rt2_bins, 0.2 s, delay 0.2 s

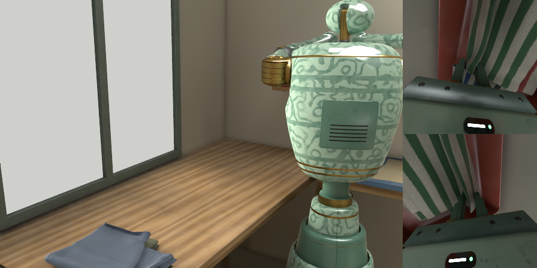R 586 -173 424, 42 -18 -89, 82 -34 46, 23. L 643 -41 424, 42 -18 -89, -82 34 -45, 24. Base. Camera -1584 260 685, 96 15 -25, 16 -99 -1

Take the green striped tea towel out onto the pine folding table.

0 129 128 138 127 126 128 177 129 128 138 127 127 128 176 128 128 128
